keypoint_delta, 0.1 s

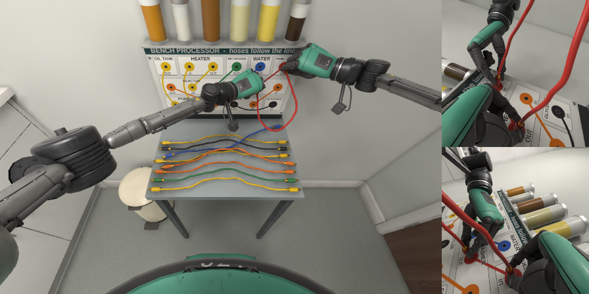R 211 330 552, -37 59 72, -82 -57 4, 0, tips 12 36 124, 18 57 126, 7 45 62, -10 43 56, -22 42 51. L 128 409 551, 36 64 68, -82 57 -10, 2, tips 12 -34 124, 16 -57 126, 7 -45 63, -10 -43 56, -22 -42 51. Base. Head 0 50. Camera 579, 0 80 60, 100 0 0

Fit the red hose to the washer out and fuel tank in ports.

R499500500499499501499499500t499499500i500500500m500500500r500500500l500500500 L500500500504497501496503500t500501500i500501499m500500501r500500500l501501500
